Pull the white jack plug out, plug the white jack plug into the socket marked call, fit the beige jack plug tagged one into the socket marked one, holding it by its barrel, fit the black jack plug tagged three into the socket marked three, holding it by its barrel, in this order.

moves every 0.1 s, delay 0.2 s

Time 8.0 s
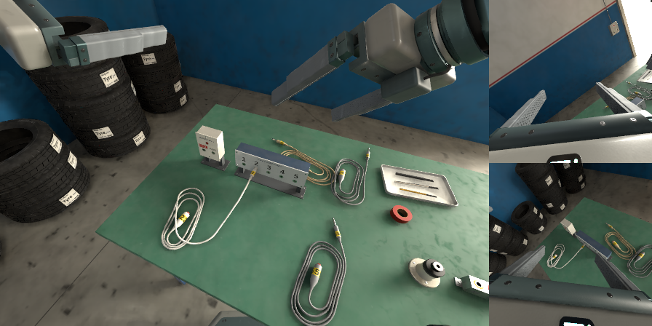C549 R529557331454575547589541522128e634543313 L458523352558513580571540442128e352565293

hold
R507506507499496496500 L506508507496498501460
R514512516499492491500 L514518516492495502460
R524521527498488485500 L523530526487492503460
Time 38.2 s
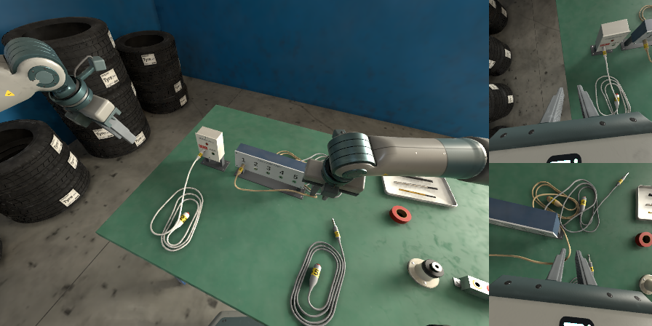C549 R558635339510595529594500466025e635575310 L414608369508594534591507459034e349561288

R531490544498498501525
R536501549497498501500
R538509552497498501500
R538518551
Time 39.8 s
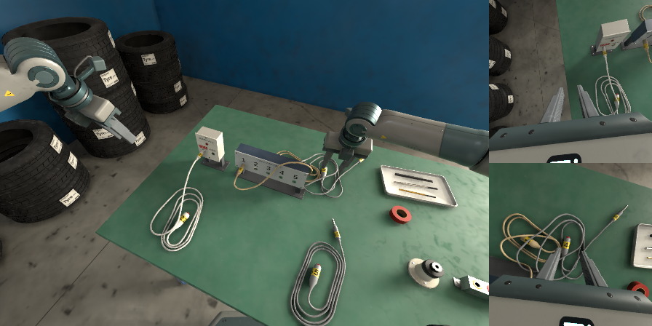C549 R582651375507597523596500471050e641575304 L414608369508594534591507459034e348561288

hold
R499499499
R498499499
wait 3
R500500499500501500481
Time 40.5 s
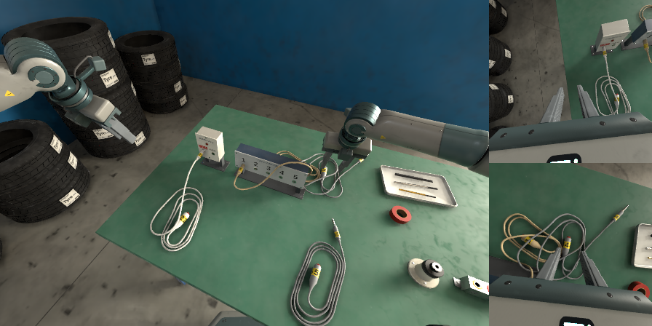C549 R582651375507597523596500471050e641575304 L414608369508594534591507459034e348561288

R500503503499501503500
R501507507498503507500
R501512512497504511500
R501515515497504514500
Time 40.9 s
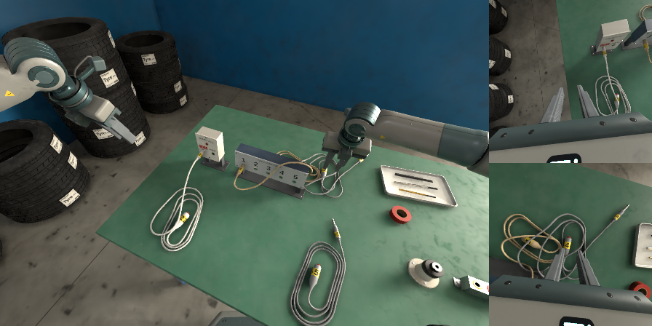C549 R582652376505598522595502469031e641576304 L414608369508594534591507459034e348561288

R500520516497504513500
R499523514498503511500
R498522510499502507500
R498519506
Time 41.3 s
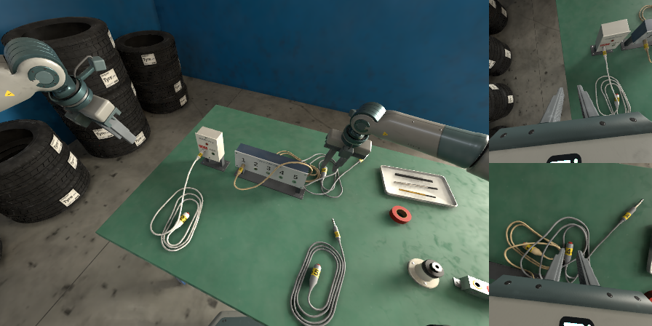C549 R582658381492598518592514465031e640579303 L414608369508594534591507459034e348561288

R498513503
R499509501
hold
hold
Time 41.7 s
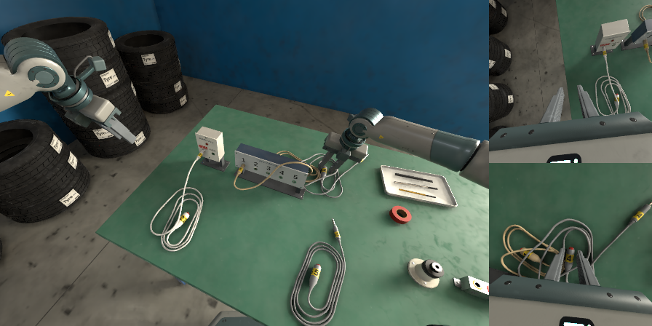C549 R581664383489598518592517464031e639582304 L414608369508594534591507459034e348561288

hold
R500500499500500500486
hold
hold
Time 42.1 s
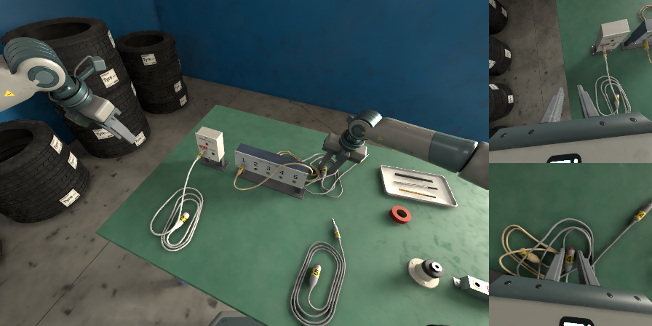C549 R581664383489598518592517464020e639583304 L414608369508594534591507459034e348561288

hold
hold
R506499498
R512499497500499500500
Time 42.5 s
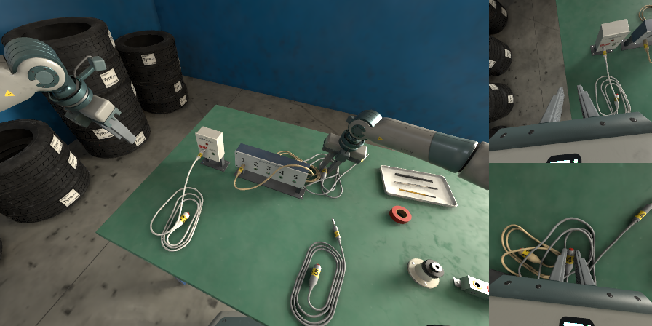C549 R581664383488598518592517464019e639583304 L414608369508594534591507459034e348561288

R519499495
R525499493
R530500492500499500500
R533500491
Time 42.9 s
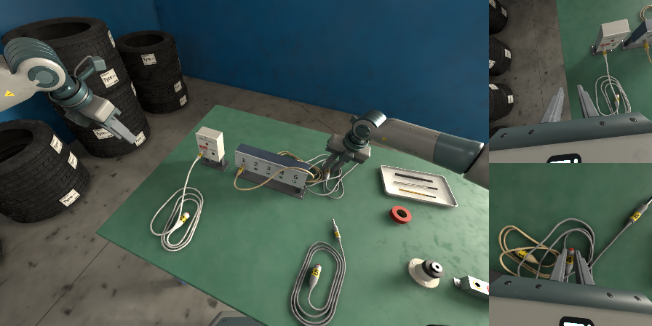C549 R586664382488598518592517465019e641582301 L414608369508594534591507459034e348561288

R534500491500498500500
R533500491
R529500492
R522500494500499500500
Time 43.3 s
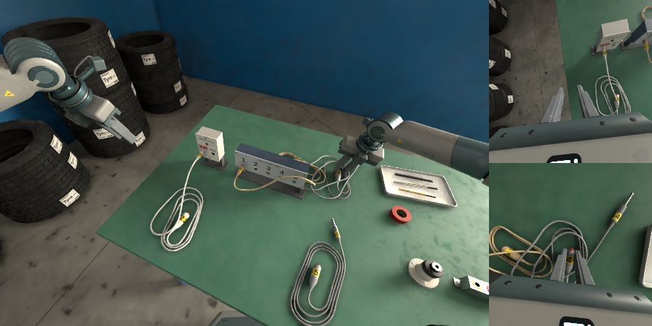C549 R596664380488598518592518466019e646580295 L414608369508594534591507459034e348561288

R514500496
hold
hold
hold
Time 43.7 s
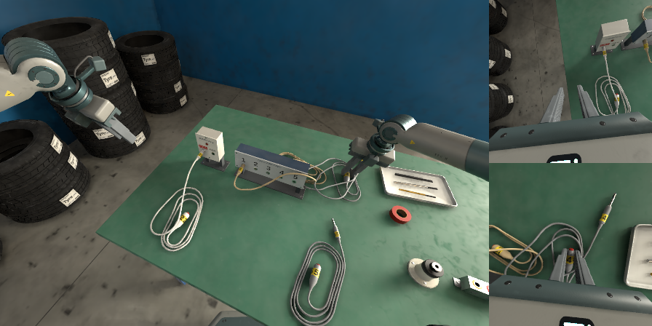C549 R602664378487598518593518467019e648580292 L414608369508594534591507459034e348561288

hold
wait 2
R500500499500500500515
hold
hold
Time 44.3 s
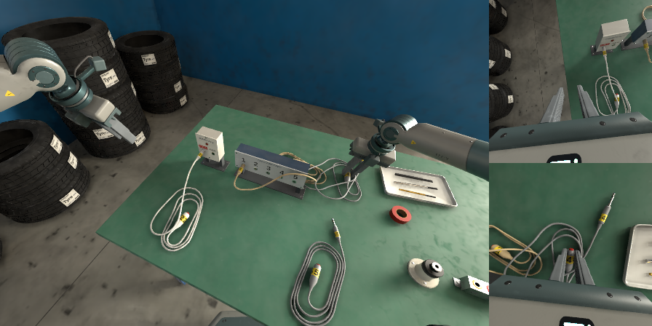C549 R602664378488598518593518467021e648580292 L414608369508594534591507459034e348561288

R501501498
R501498498
R503486496500498499500e502490501
R506472493500496498500e506484497
R512458489502492496500
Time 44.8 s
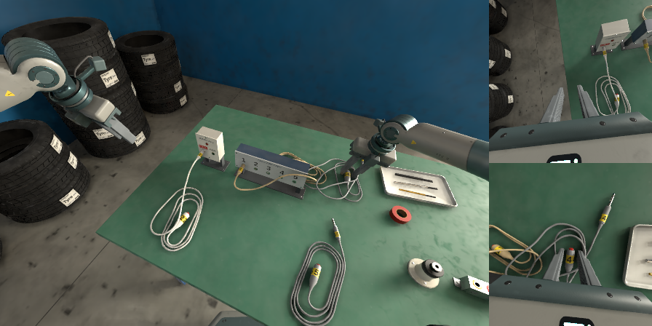C549 R602664378488598518593517468034e649579292 L414608369508594534591507459034e348561288

R520454485503488492500
R534460482505483487500
R545470480507477482500
R554482478507473478500
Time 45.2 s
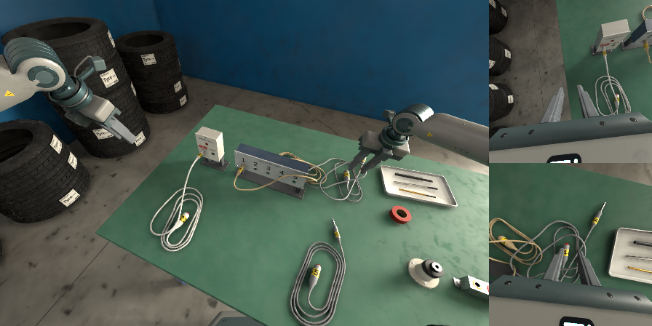C549 R608650374493598520597511479034e653571287 L414608369508594534591507459034e348561288

R558489476506470476500
R562492474503469476500
R564493472500467478500
R567493470496467481500
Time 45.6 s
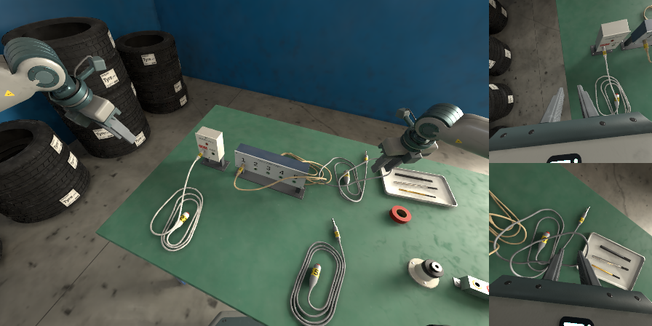C549 R626646367510596527598486511034e660567275 L414607369508594534591507459034e348561288

R568492469494467483500
R568492469492468485500
R568493468491468486500
R568493468489468487500
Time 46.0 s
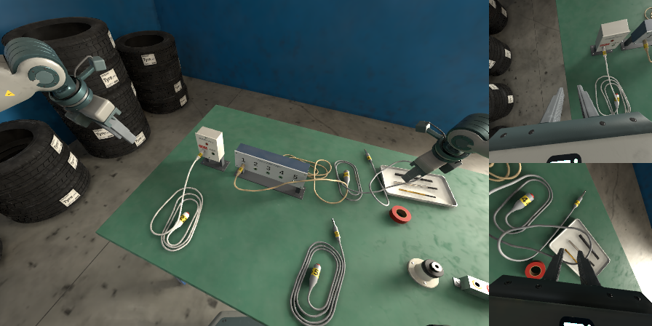C549 R648643357519594528583469547034e665562260 L414607369508594534591507459034e348561288

R568493468489468488500
R567493467487467493500
R565494467486466497500
R561494467485465503500
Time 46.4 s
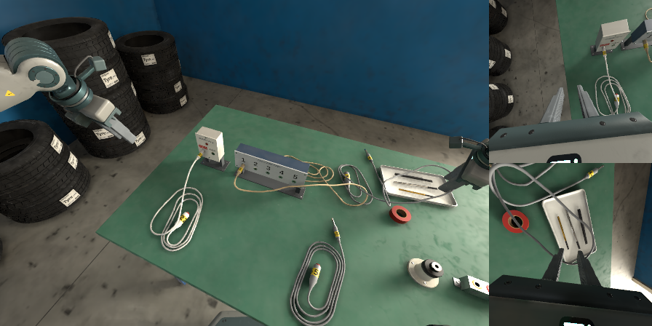C549 R670642347522595524556468576034e667558249 L414608369508594534591507459034e348561288

R557494468485466507500
R554494469485466511500
R551494470486466513500
R547496472488468513500
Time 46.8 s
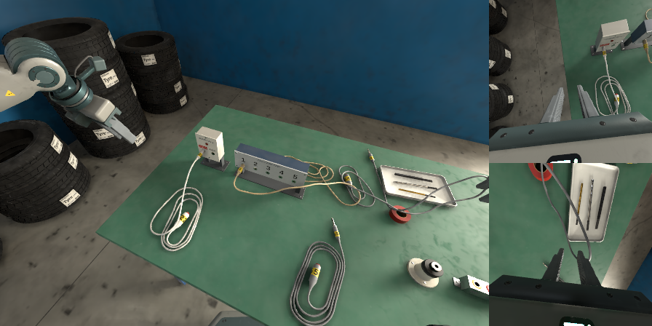C549 R690640337509599513524485596034e667556246 L414607369508594534591507459034e348561289

R544498473491470512500
R540502475493473511500e492511544
R535508477495477509500
R529513480496480508500
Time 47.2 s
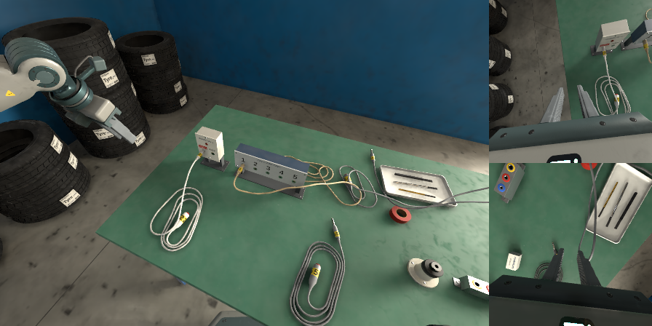C549 R705640328491600501491498600034e665560256 L414608369508594534591507459034e348561289

R520521484497484505500
R511530488498489502500
R504531491499494500500
R500526494
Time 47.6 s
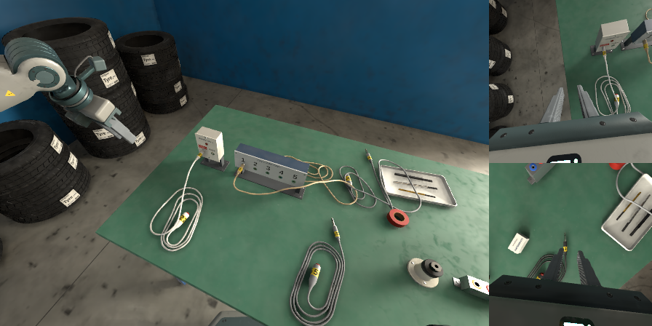C549 R713646323482598495472499596034e661565270 L414608369508594534591507459034e348561288

R498517496
R498511498
hold
R498502499
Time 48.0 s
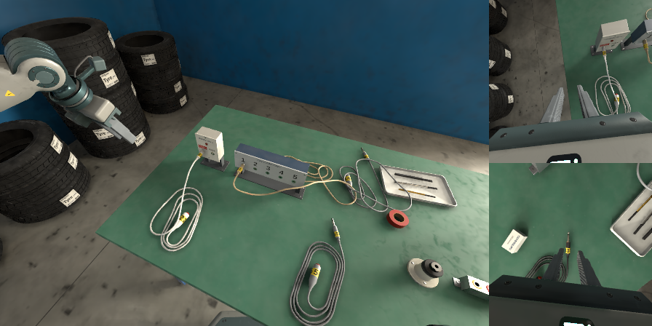C549 R713654321483598495469500595034e660569272 L414607369508594534591507459034e348561288

hold
hold
hold
hold
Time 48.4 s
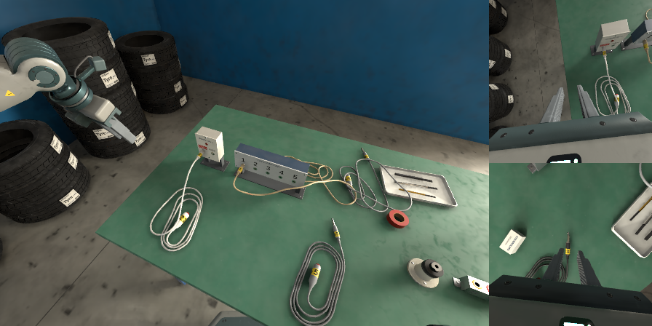C549 R713655321483598495469500595034e660569272 L414608369508594534591507459034e348561288

hold
R498498499
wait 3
R499504497500496500500
R499511494500493500500
R498519493500492500500
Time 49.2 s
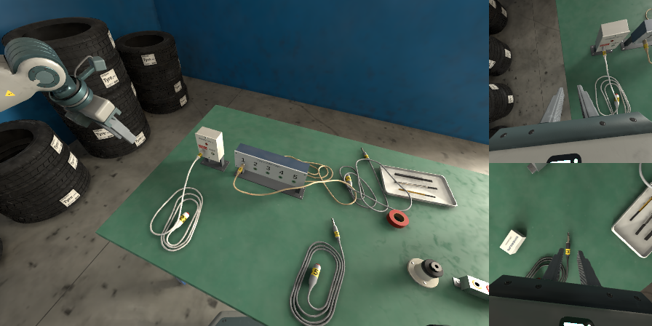C549 R713655321483598495469500595034e660569272 L414607369508594534591507459034e348561288

R498523492500493500500
R497521494
R497517496
R497511497
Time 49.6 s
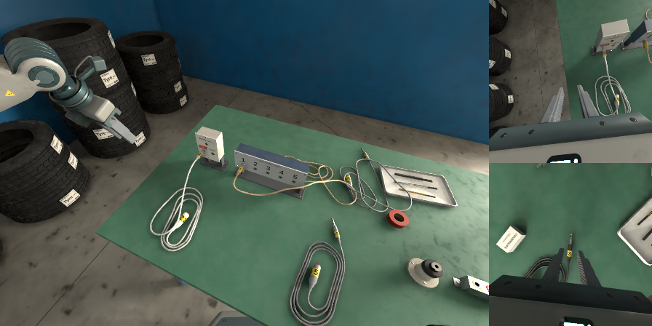C549 R713661319483598493462500592034e659573273 L414607369508594534591507459034e348561288

R497507498
hold
hold
hold
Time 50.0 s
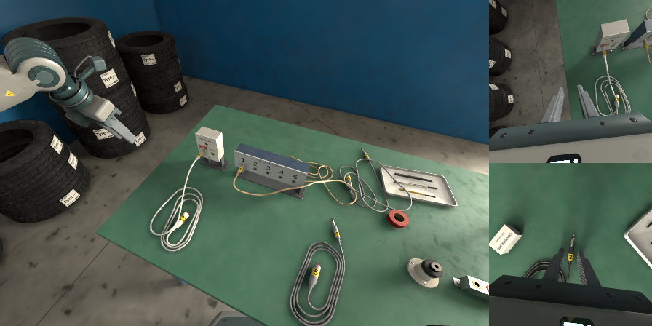C549 R712665319484598493461500592034e659574273 L414607369508594534591507459034e348561288

R498500499500499500466
hold
hold
R499500498501500500500
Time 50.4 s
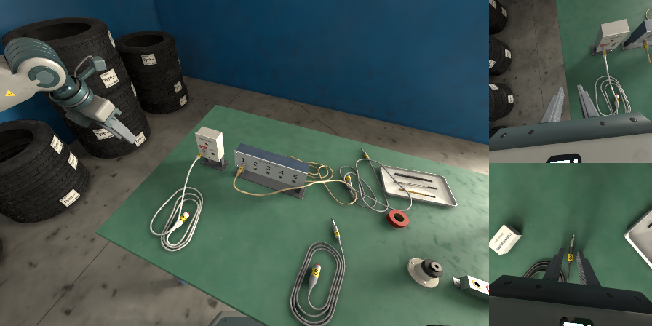C549 R712665319484598493460500592012e659574273 L414608369508594534591507459034e348561289

hold
hold
hold
hold
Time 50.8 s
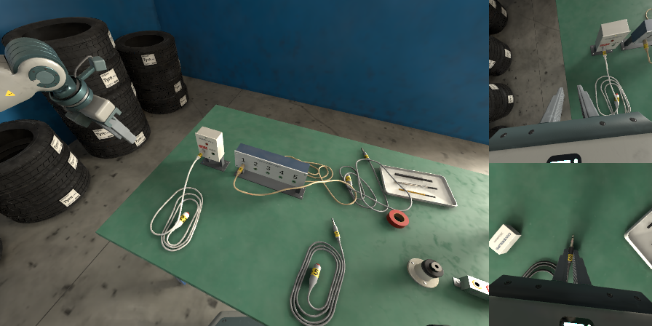C549 R712665319484599494460499592011e660574272 L414608369508594534591507459034e348561289

R497486499500502501500
R496471499501504502500
R494453499503506502500
R492440499504507503500
R490432499505507503500
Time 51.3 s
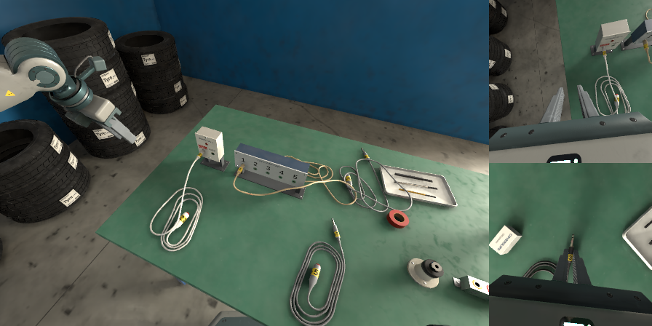C549 R711661319483598494462499593011e661569267 L414608369508594534591507459034e348561288

R488428500505508504500
R486428501505509504500
R482428502505510504500
R475430502504512504500
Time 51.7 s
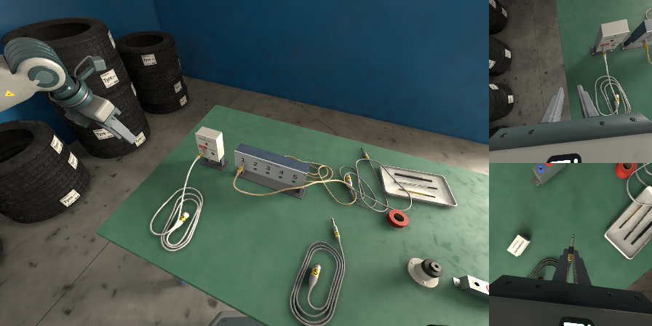C549 R709640320480598501471493595011e666559255 L414607369508594534591507459034e348561289

R469432503504513504500
R461436504503514504500
R456440505503515504500
R450445506502516504500
